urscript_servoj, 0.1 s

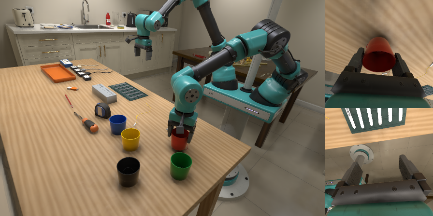R joints 15 18 108 -25 51 0, 508 -489 208, 0 0 -100, 0 -100 0, 94. L joints -17 63 67 -23 58 52, 767 57 59, 0 0 -100, 37 -93 0, 69. Camera 1240 378 489, -65 -58 -49, -70 70 9
servoj([0.2633, 0.3101, 1.8916, -0.4383, 0.8942, 0.0059]) # right
rq_move(0) # right
servoj([-0.2908, 1.1043, 1.1766, -0.3967, 1.0054, 0.9129]) # left
rq_move(68) # left

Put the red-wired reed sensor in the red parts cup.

servoj([-0.3148, 1.1139, 1.1486, -0.3874, 1.0304, 0.9244]) # left
rq_move(82) # left
